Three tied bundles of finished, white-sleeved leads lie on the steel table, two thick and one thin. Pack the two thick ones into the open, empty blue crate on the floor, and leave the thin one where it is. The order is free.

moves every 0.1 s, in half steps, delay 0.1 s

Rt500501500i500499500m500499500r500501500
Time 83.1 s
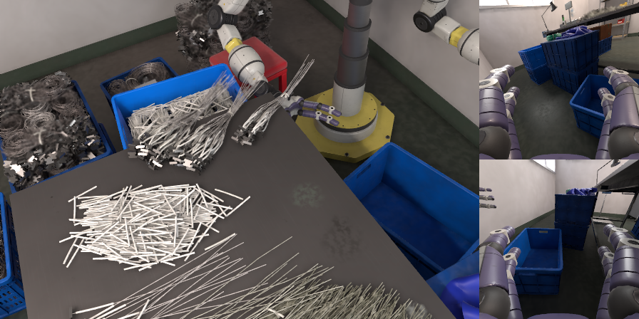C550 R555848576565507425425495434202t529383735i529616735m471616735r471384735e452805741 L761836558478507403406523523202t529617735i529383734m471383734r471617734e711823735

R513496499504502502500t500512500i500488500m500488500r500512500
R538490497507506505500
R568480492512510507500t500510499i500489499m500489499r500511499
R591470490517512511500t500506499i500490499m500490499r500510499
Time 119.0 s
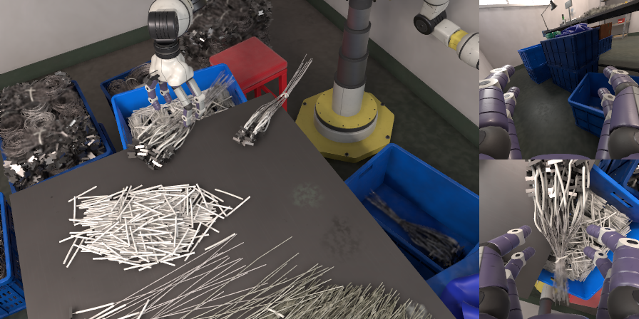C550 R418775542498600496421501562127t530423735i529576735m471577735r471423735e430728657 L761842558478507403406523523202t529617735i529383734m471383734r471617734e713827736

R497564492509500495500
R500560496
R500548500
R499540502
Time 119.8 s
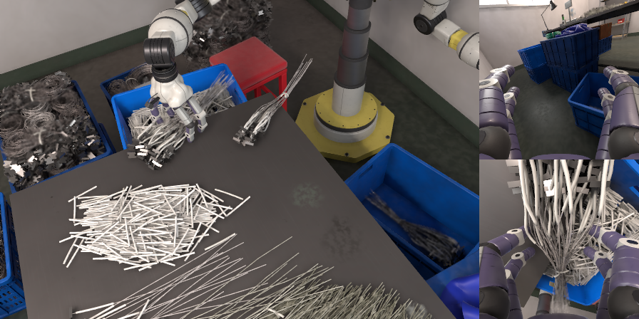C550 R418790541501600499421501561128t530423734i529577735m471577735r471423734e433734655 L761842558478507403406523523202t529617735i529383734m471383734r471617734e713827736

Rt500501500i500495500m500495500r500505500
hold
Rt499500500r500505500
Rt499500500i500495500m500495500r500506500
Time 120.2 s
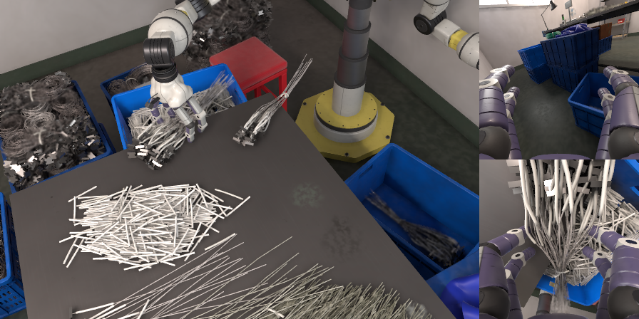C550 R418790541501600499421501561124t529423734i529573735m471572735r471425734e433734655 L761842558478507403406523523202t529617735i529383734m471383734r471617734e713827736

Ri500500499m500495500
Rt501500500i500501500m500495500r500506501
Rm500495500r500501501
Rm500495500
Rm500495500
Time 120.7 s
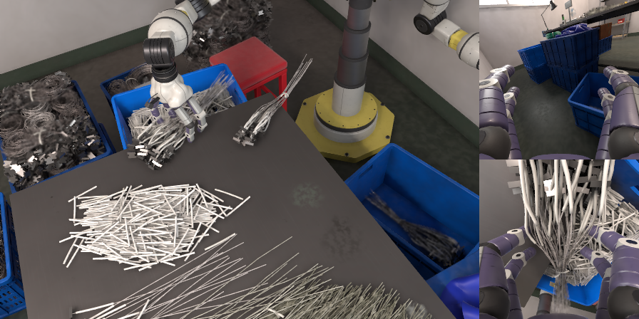C550 R418790541501600499421502562125t530422734i529574735m471566735r471426734e433734655 L761842558478507403406523523202t529617735i529383734m471383734r471617734e713827736

Rm500495500
Rm500495500
Rm500495500
Rm500495500
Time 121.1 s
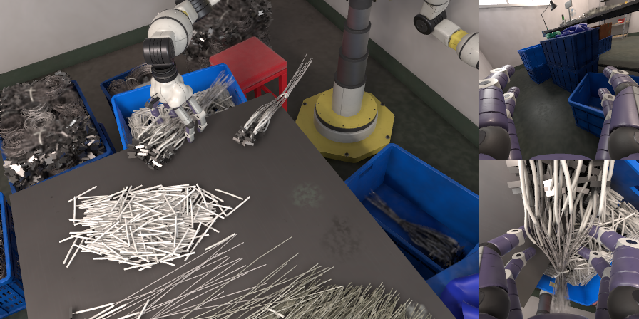C550 R418790541501600499421501562126t530422734i529574735m471561735r471426734e433734655 L761842558478507403406523523202t529617735i529383734m471383734r471617734e713827736

Rm500495500
Rm500495500
Rm500495500
Rm500495500
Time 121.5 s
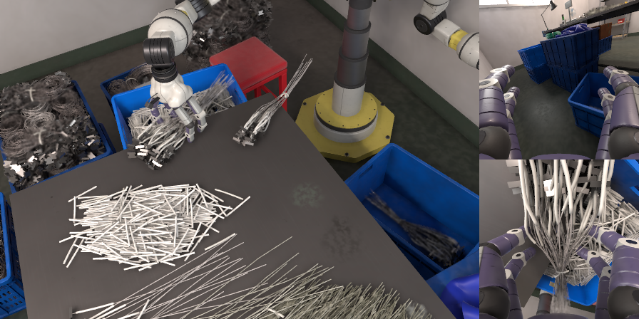C550 R418790541501600499421501562126t530422734i529574735m471555735r471426734e433734655 L761842558478507403406523523202t529617735i529383734m471383734r471617734e713827736

Rt500502500m500499500
Rt500513500i500484499m500485497r500517500
Rt500524499i500467497m500470493r500534497
Rt500532497i500456493m500458488r500547493
R497502503t500533496i500461493m500464489r500533495
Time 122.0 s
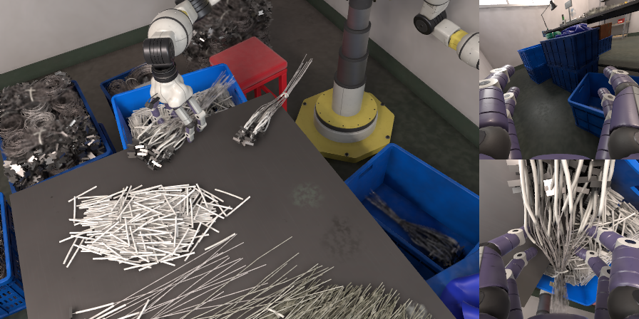C550 R418790541502600499421502561110t530427735i529563734m471542733r471444733e433734655 L761842558478507403406523523202t529617735i529383734m471383734r471617734e713827736

R497496503t500533494i500462491m500472491r500526495
R497492501t500532494i500466491m500477496r500523495
R501488498t500527494i500469491m500482498r500524493
R501488498t500523495i500468490m500485499r500521494
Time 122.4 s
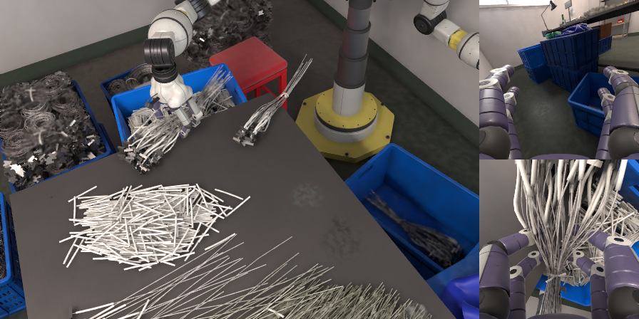C550 R417790541500600500421501562041t530464730i529531729m471505723r471478727e433734655 L761842558478507403406523523202t529617735i529383734m471383734r471617734e713827736

R502490501t500517497i500476494m500481494r500518495 L500500500
R503488503t500514498i500485498m500478492r500520494
R504484506t500514497i500489499m500476490r500522492
R506484507t500513497i500489498m500474488r500526490
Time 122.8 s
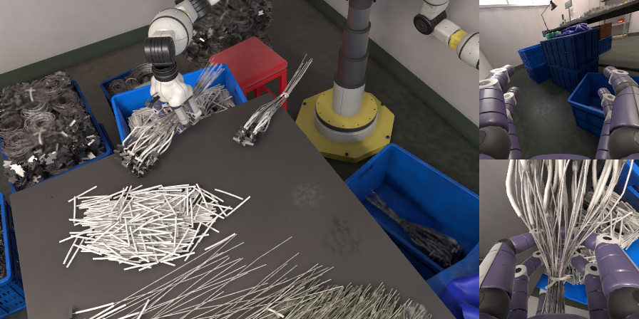C550 R418788542500600500421500562000t530483727i529508725m471501727r471481729e432733655 L761842558478507403406523523202t529617735i529383734m471383734r471617734e713827736

R509486510497500503500t500511497i500488497m500472487r500528489
R512488514494500504500t500511497i500486496m500472486r500530488
R513488516493500506500t500512496i500485494m500470485r500532487
R511490515491500505500t500514495i500484493m500469484r500534486
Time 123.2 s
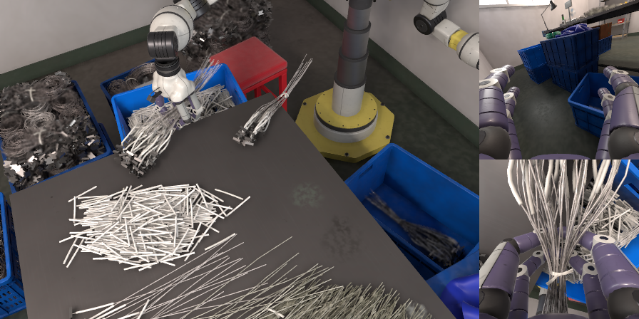C550 R420785544497600497421500562000t530486729i529506727m471499729r471480731e429735660 L761842558478507403406523523202t529617735i529383734m471383734r471617734e713827736

R515492517491500507500t500515494i500483493m500468483r500535485
R514490519487500510500t500516494i500482492r500536484e471510549
R515488517483498510500t500516493i500480491r500537483
R512488518479498513500i500479490r500538482
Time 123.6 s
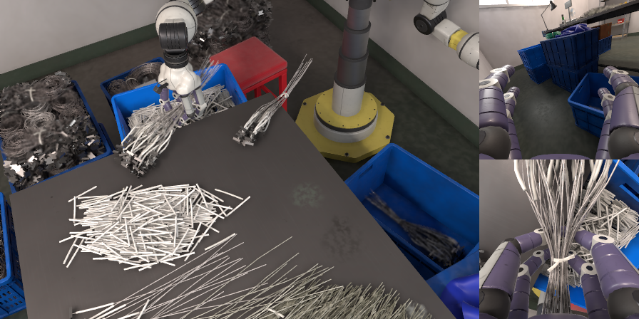C550 R423784547489599488422499562000t530487730i529507728m471499731r471480733e423738671 L761842558477507403406523523202t529617735i529383734m471383734r471617734e713827736

R510488517476500516500i500476488m500468481
R509486515474500520500r500538482
R508482512472498521500
R507478509472498521500t500490504i500507506m500510503r500502501
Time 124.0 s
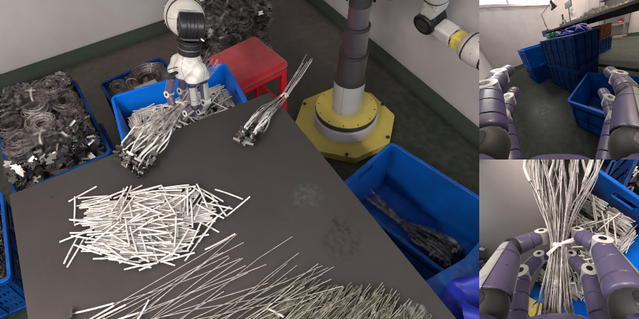C550 R424781549475592470422499562000t530487730i529506728m471499732r471480733e417742685 L761842558477507403406523523202t529617735i529383734m471383734r471617734e713827736

R505466504470498520500r500503501 L500500500
R504448502467500523500i500505505e479496556
R502438501466498525500i500495500r500504500e480490552
R501426498468498524500t501502499i500496498r500504500e482488542
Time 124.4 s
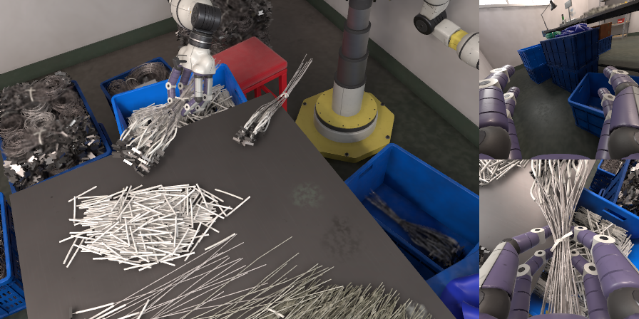C550 R424773550463580453422500562019t529474735i529519737m471508734r471483734e413741694 L761842558478507403406523523202t529617735i529383734m471383734r471617734e713827736

R496424498472500521500r500504500
R498446499479500513500t501503499r500505500
Rr500505500
Rt501504498i500493497m500496498r500503498
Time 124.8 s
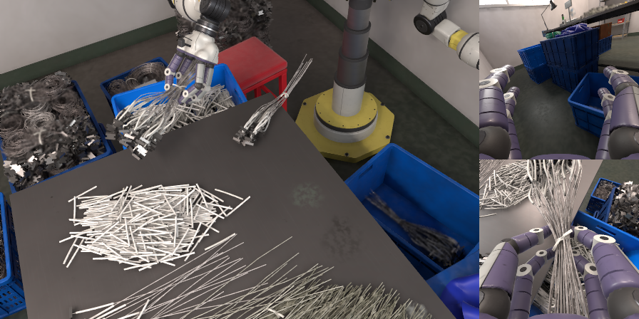C550 R424760549456569443421500562020t529473735i529519736m471510735r471486735e412739697 L761842558478507403406523523202t529617735i529383734m471383734r471617734e713828736

Rt501515494i500478490m500481491r500517491
R500494500491500507500t501525489i500463482m500467482r500531483
R500494500488500508500t501530487i500457477m500462478r500538479
R516494503488498508500r500537480
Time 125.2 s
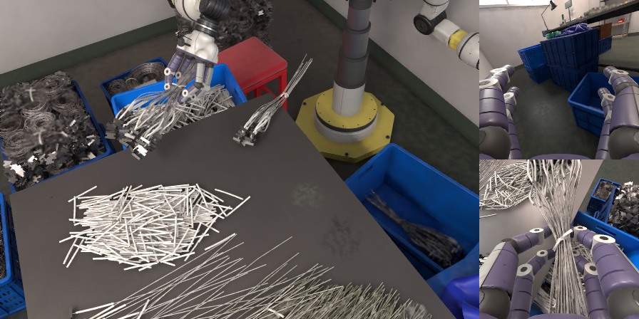C550 R424761549456569443421500561003t529481732i529509732m471507734r471488733e412740697 L761842558478507403406523523202t529617735i529383734m471383734r471617734e713828736

R542492509491492507500i500473485m500460477r500537480
R573490511494484504500r500537480
R596488514497480503500e502494496
R606488516498478504500r500538480e505496489
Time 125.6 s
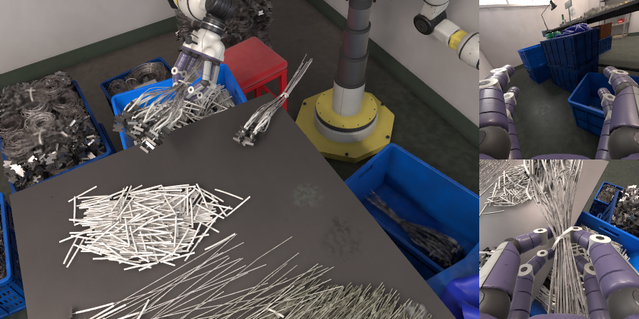C550 R435760550460568439417500555000t529485731i529505731m471507733r471489733e412740697 L761842558478507403406523523202t529617735i529383734m471383734r471617734e713828736

R609488515497476503500e506502490
R611490519497474501500e506506490
R610490518496474500500e508506486
R612490517496474500500e510506482
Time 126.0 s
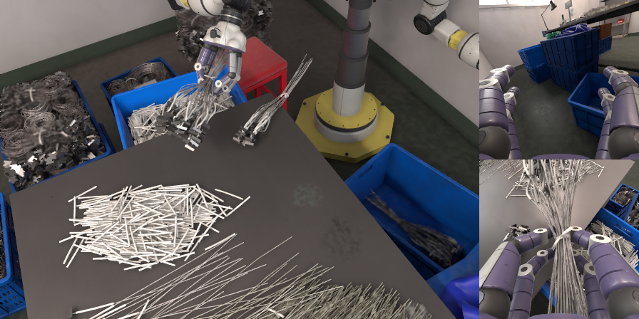C550 R459759554471570435408498540000t529485731i529505731m471507733r471488733e413740693 L761842558478507403406523523202t529617735i529383734m471383734r471617734e713828736

R610488516496476500500e511506479
R610488518494476500500e513506479
R613490519494474500500m500460476e514508478
R611490519494472500500
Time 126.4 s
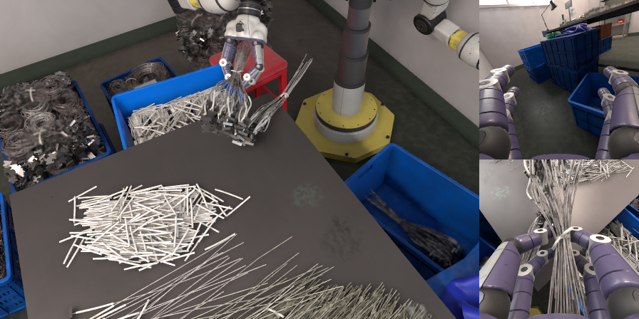C550 R483757557482571432403498523000t529485731i529505731m471507733r471488733e417741685 L761842558478507403406523523202t529617735i529383734m471383734r471617734e713827736

R610490518494472500500
R609490520494474500500i500473486
R613492521492474499500e521512470
R613492521492472499500m500459476e521506470
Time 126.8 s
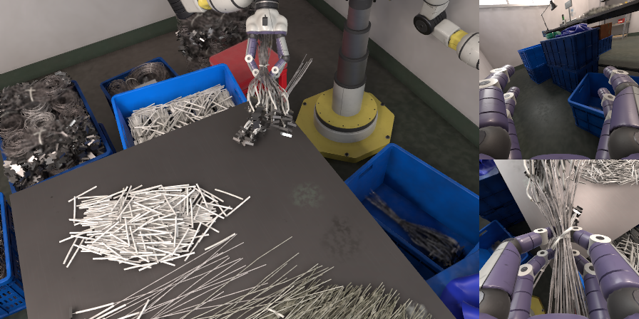C550 R504756561493572431400497506000t529485731i529505731m471507733r471488733e420743679 L761842558478507403406523523202t529617735i529383734m471383734r471617734e713827736

R612494523492472499500e521510470
R608496526492472499500
R608498526493470497500t501520491
R608498528495470496500
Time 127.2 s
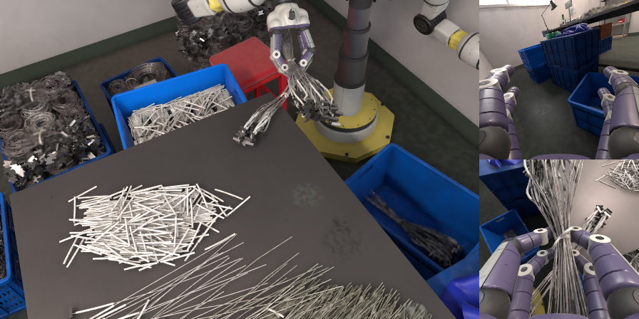C550 R532756567508572432401495484000t529484731i529504731m471507734r471488734e428745666 L761842558478507403406523523202t529617735i529383734m471383734r471617734e713827736

R609502529495470496500e525516471
R607502530493470495500r500539479e523516477
R605506533494468493500m500458475e522524483
R602510536496468494500e521532485
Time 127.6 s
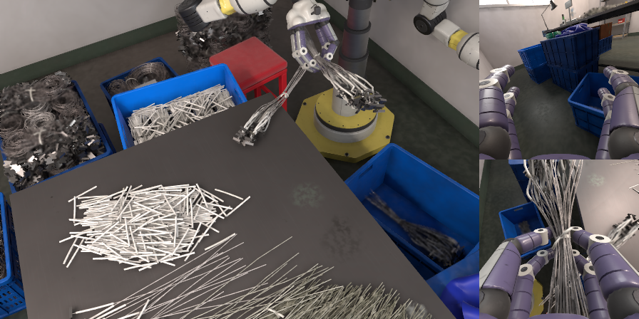C550 R556757573522574436407496463000t529485732i529505731m471507734r471488734e436746655 L761842558478507403406523523202t529617735i529383734m471383734r471617734e713827736

R602514536495468491500e524534489
R600518540496468490500e522538494
R598526541496466490500e516546503
R597532543495466487500e515554511
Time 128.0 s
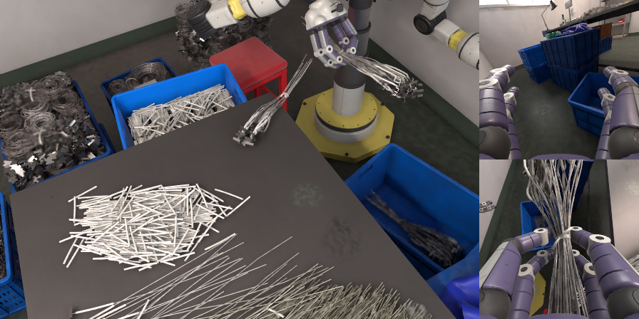C550 R578761582536575445418498443000t529485732i529505731m471507734r471488734e445750648 L761842558478507403406523523202t529617735i529383734m471383734r471617734e713827736

R594540546495468485500i500473486e514564519
R586546547494470484500e507572529
R582556548492472484500e504580541
R574568546491474481500e500588556
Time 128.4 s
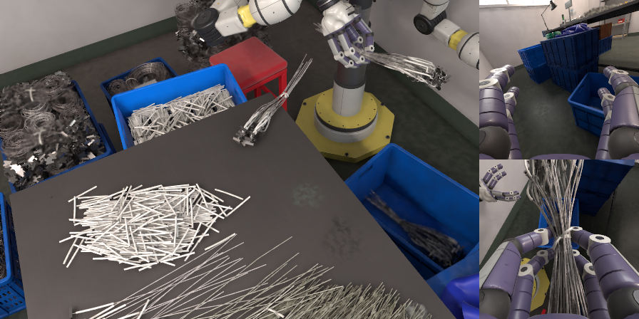C550 R598771591550574455432501426000t529485732i529505731m471507734r471488734e451761648 L761842558478507403406523523202t529617735i529383734m471383734r471617734e713827736

R566576545489478480500e495594569
R556586543489484480500e489600582
R546592541486488481500m500458474e490602596
R537602535486492481500e487602609
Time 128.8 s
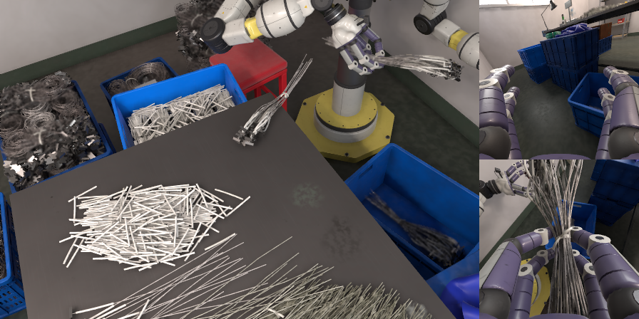C550 R613789601561568460444501417000t529485732i529505731m471507734r471488734e454778658 L761842558478507403406523523202t529617735i529383734m471383734r471617734e713827736

R531606528485498483500e489596615
R526612522485502483500i500474486e493590619
R522612516487504486500m500457474
R517612505488506488500
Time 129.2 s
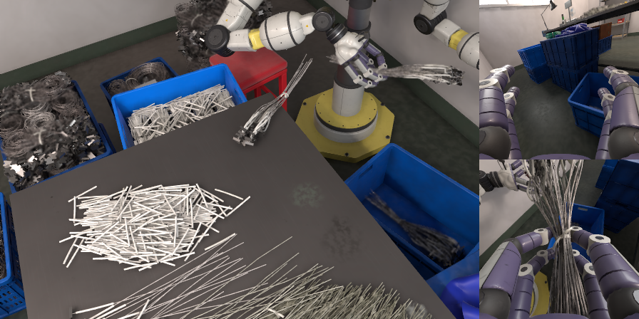C550 R620812605566561455445498416000t529485732i529505731m471507733r471488734e456795676 L761842558477507403406523523202t529617735i529383734m471383734r471617734e713827736

R518608494489508489500
R519610486491508490500e522560581
R519606475492510492500e528552562
R518600462495512496500e539548547
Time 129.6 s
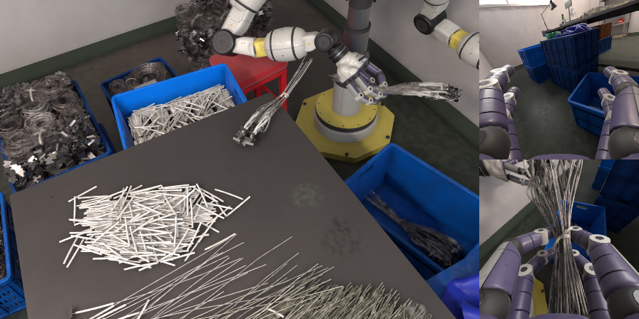C550 R623833603565558450442495419000t529485732i529505731m471507733r471488734e460805686 L761842558478507403406523523202t529617735i529383734m471383734r471617734e713827736

R520596452499514497500 L500500500500500500500
R522586442500514500500 L500500500
R523584434502514501500e561532493
R524578428504514502500e564524477
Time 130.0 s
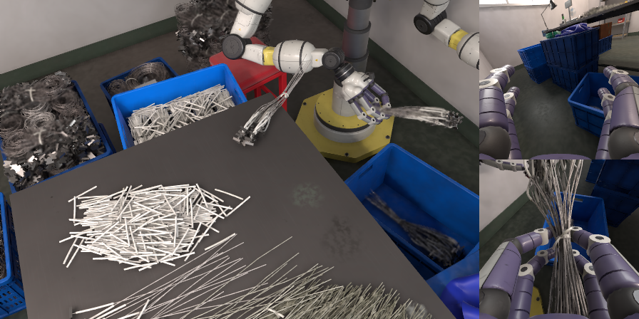C550 R629857590558561445435494424000t529485732i529505731m471507733r471488734e476815686 L761842558478507403406523523202t529617735i529383734m471383734r471617734e713827736

R524568423503512503500e566518471
R524564421505512504500e570514467
R523562414505512504500e574508459
R521562409507512505500i500469482m500461478e576502454
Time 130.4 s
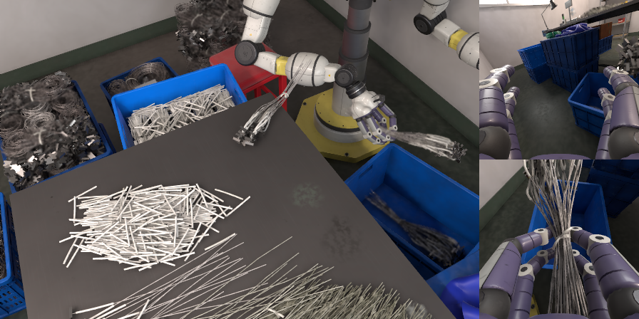C550 R633873572548568445429494430000t529485732i529505731m471507733r471488734e492816674 L761842558478507403406523523202t529617735i529383734m471383734r471617734e713827736

R519556408507512505500
R516554405507512505500
R514552406507512503500t501520490e575482447
R512550405507512503500e574472442
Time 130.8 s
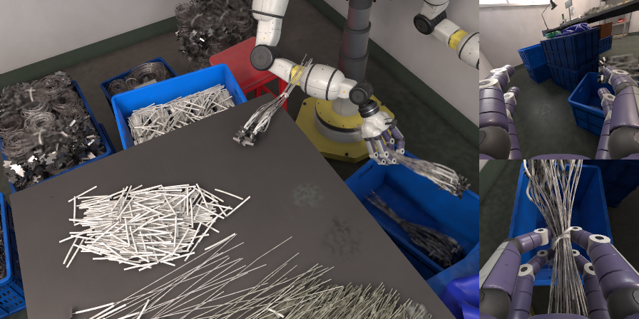C550 R637887552538577449424494435000t529485732i529504731m471507734r471488734e511812660 L761842558478507403406523523202t529617735i529383734m471383734r471617734e713827736

R508550404506510502500e580470445
R505548405506508502500e583468448
R501544409506508500500e583464452
R498536423503508499500e574468464
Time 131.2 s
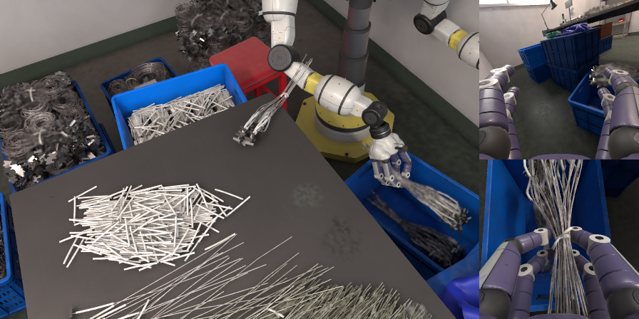C550 R639899532530585457421496439000t529485732i529504731m471507734r471488734e532801645 L761842558478507403406523523202t529617735i529383734m471383734r471617734e713827736

R496518457497506497500e536488487
Re497510507
R498494499
hold
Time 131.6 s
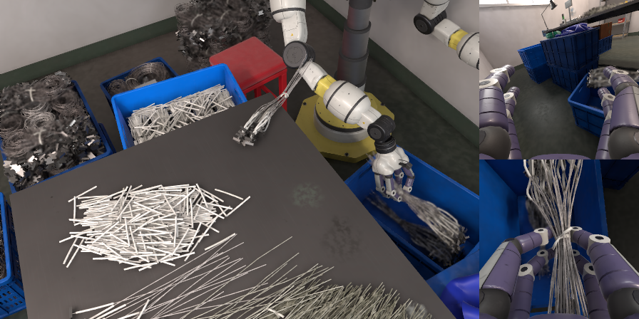C550 R638903524527588460419498441000t529485732i529504731m471507734r471488734e539797641 L761842558478507403406523523202t529617735i529383734m471383734r471617734e713827736

R501498498489500491500
R500496500
R500500500 L500502500
R500508500493500491500e487520505 L500510500e500512500
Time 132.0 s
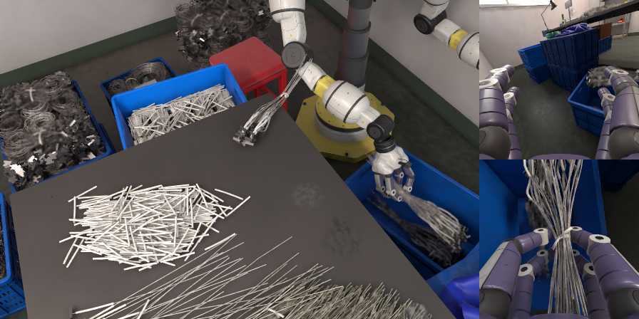C550 R638903524528586458419498441000t529485732i529504731m471507734r471488734e538798642 L761842558478507403406523523202t529617735i529383734m471383734r471617734e713827736

R500518500e487532505 L500520500e500524500
R497526501e486544507 L500530500e499532502
R497534501e490548509 L500538500e498536499
R498536499491500490500e491546507 L499540502e498536499
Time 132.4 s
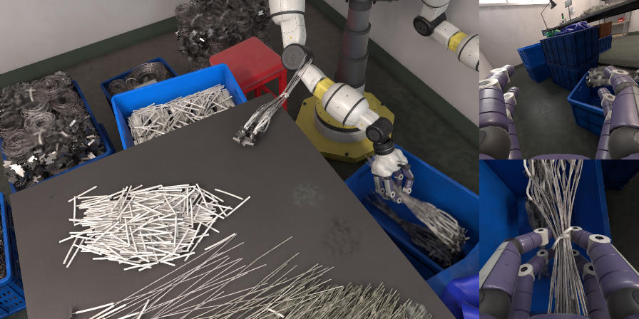C550 R638909524528587459419499441000t529485732i529504731m471507734r471488734e538803642 L761847558478507403406523523202t529617735i529383734m471383734r471617734e713832736

R500530500e489546506 L499534502e497536501
R499524502e486546507 L500528500e501534503
R499524502e489546506 L500528500e503534503
R497526501e489544506 L502528501e503534503
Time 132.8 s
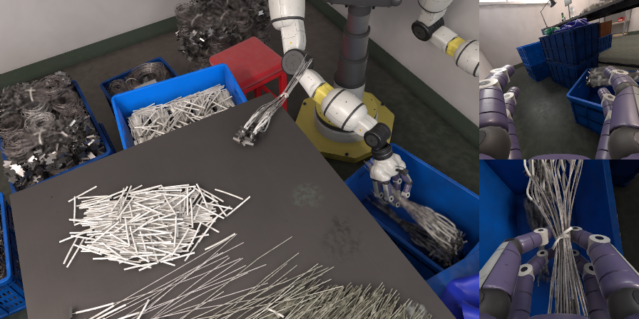C550 R639916524529586459419500441000t529485732i529504731m471507734r471488734e538810642 L761855558478507403406523523202t529617735i529383734m471383734r471617734e712839736

R498524499e489542506 L500526500e501534503
R500520500e489542506 L500524500e501534503
R499526502e491544507 L500530500e501534503
R497526501e489546506 L499530502e501534503
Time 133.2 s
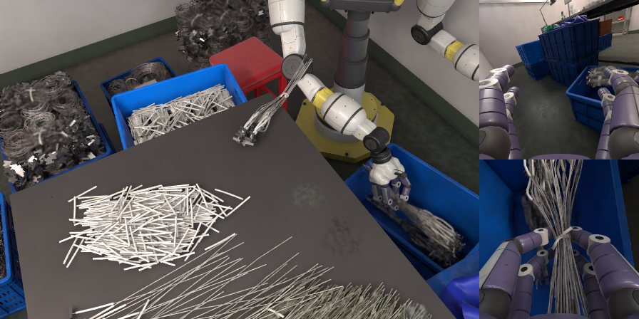C550 R639923524529586459419500441000t529485732i529504731m471507734r471488734e538816642 L761861558478507403406523523202t529617735i529383734m471383734r471617734e713845736

R498524499e489544506 L500526500e501534503
R500520500491500490500e488544503 L500526500e501534503
R499526502e490544504 L500530500e501534503
R497524501e490544504 L499528502e499532502
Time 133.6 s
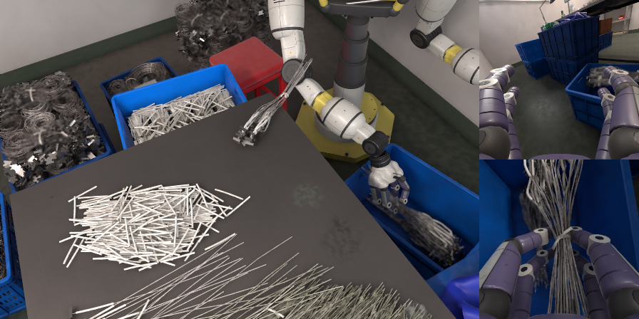C550 R639929524530586459419500441000t529485732i529504731m471507734r471488734e537823642 L761867558478507403406523523202t529617735i529383734m471383734r471617734e713850736

R500522500e491542505 L500526500e499532502
R500518500e490542502 L500524500e501532503
R499522502e490544504 L500526500e501532503
R497526501e491544505 L500528500e501534503
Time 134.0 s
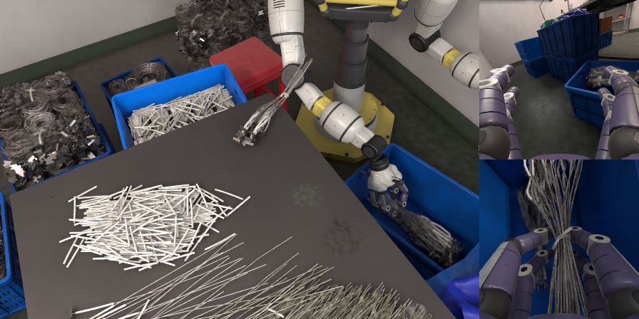C550 R639934524530586459419500441000t529485732i529504731m471507734r471488734e537827642 L761872558478507403406523523202t529617735i529383734m471383734r471617734e712855736

R497524501e492544503 L500528500e501532503
R500518500e490542502 L500522500e501532503
R500518500e490542502 L499524502e499532502
R499526502e492544503 L500528500e499532502
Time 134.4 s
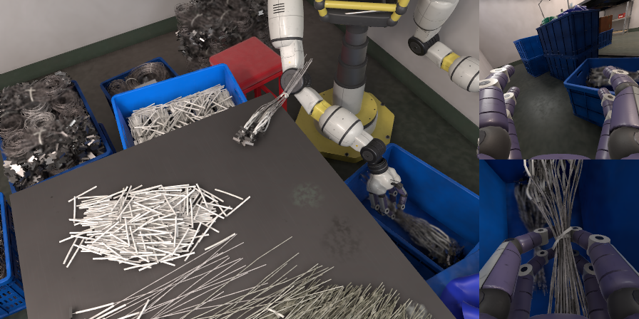C550 R639940524530586459419500441000t529485732i529504731m471507734r471488734e537835642 L761879558478507403406523523202t529617735i529383734m471383734r471617734e712862736

R497526501e492544503 L500528500e499532502
R500520500e490542502 L500524500e501532503
R500520500e490544502 L502524501e501532503
R499522502e490544504 L502526501e501532503
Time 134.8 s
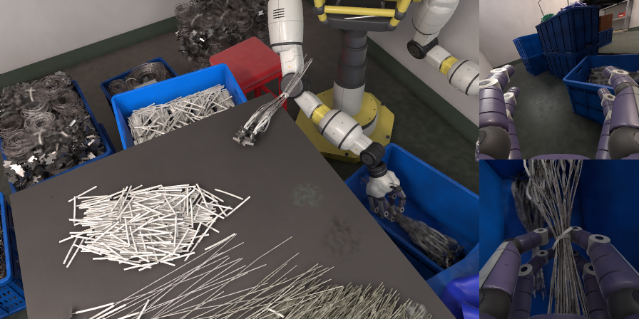C550 R639947524530586459419500441000t529485732i529504731m471507734r471488734e536841641 L761885558478507403406523523202t529617735i529383734m471383734r471617734e712867736

R499522502e490544504 L499528502e501532503
R500522500e492544503 L499528502e497532501
R500522500e492544503 L500526500e499532502
R497524501e490546504 L500528500e499532502
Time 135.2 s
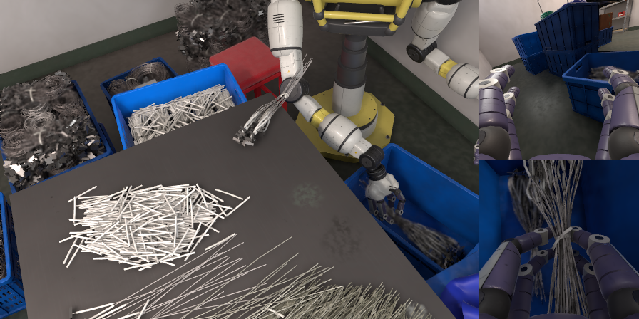C550 R639952524530586459419500441000t529485732i529504731m471507734r471488734e536848641 L761891558478507403406523523202t529617735i529383734m471383734r471617734e712873736

R497522501e488544503 L500524500e499532502
R498520499e488544502 L500524500e499532502
R498522499e490546502 L500526500e499532502
R498522499e490546502 L500526500e499532502
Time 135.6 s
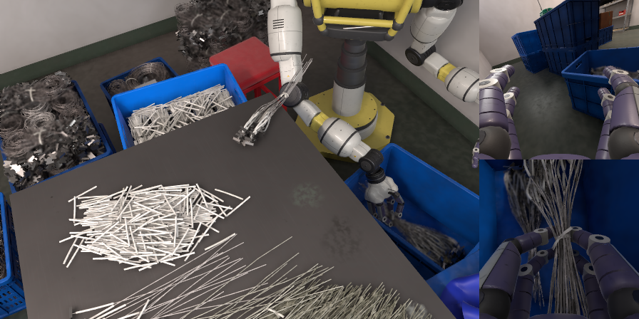C550 R639958524530586459419500441000t529485732i529504731m471507734r471488734e535855641 L761896558478507403406523523202t529617735i529383734m471383734r471617734e712878735

R497524501e490546502 L500526500e500532500
R496522498e491544501 L499524497e500532500
R496516498e493540497 L499516497e501532503
R499504497e495526496 Le501522503
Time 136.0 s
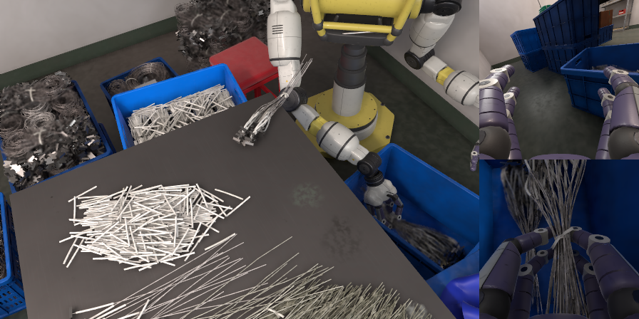C550 R639963524532585458419501441000t529485732i529504731m471507734r471488734e532862641 L761902558478507403406523523202t529617735i529383734m471383734r471617734e712884735

hold
Re510504498
R499498502496500500500
Re510506498
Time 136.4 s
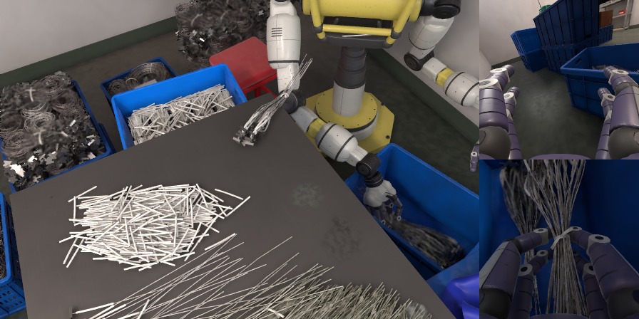C550 R639963524532585458419501441000t529485732i529504731m471507734r471488734e531863641 L761902558478507403406523523202t529617735i529383734m471383734r471617734e712885735

R500498500e509506499
Re507506499 L500500500
R500502500496500498500e507508499
R500518500501502503500e525502493
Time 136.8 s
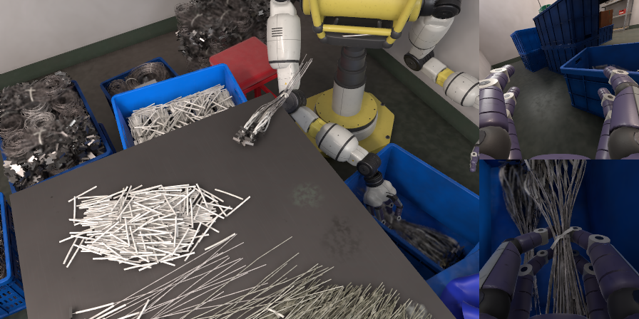C550 R638963524531585458419500441000t529485732i529504731m471507734r471488734e532863641 L761902558478507403406523523202t529617735i529383734m471383734r471617734e712885735

R500536500505502504500e544496488
R500546500505502504500e550494489
R500542500503502503500e548494490
R499534502500502504500t500497502i500502502m500496499r500503500e535500493
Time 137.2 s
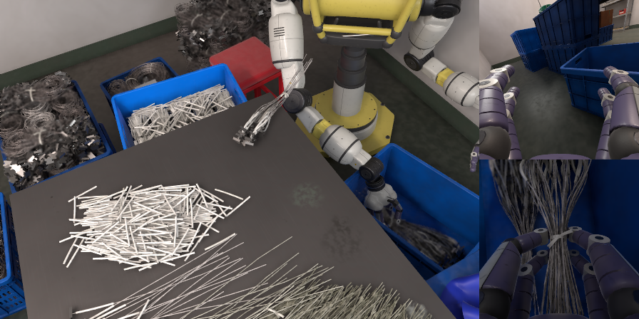C550 R639972524528589464419501442000t529485732i529504731m471507734r471488734e543859638 L761902558478507403406523523202t529617735i529383734m471383734r471617734e712884735

R499522502t500506498i500487495m500482492r500518493e521506496
R497512501t500517493i500474486m500468483r500532484e506510500
R496506500496502498500t500500501i500500501m500495498r500505498e501510498 Le500508500
Rt500509497i500487494m500481491r500519492e499510497
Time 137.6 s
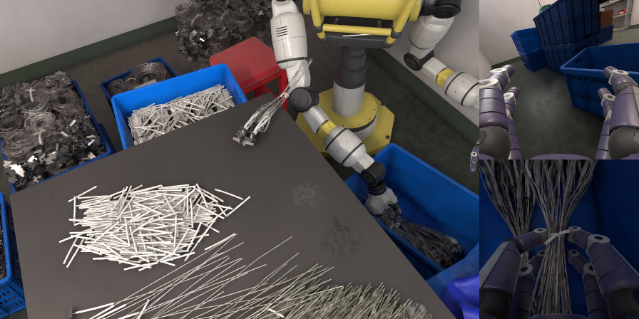C550 R638977524525590464418500442000t529484733i529503732m471507734r471488734e546859638 L761902558478507403406523523202t529617735i529383734m471383734r471617734e712885735

Rt500501500i500499500m500494498r500506498e502506496
Rt500512495i500484492m500479490r500521491e504502495
Rt500521490i500470483m500465481r500535482e504504495
R499500502503498503500t500524488i500466480m500461477r500539478e502504494
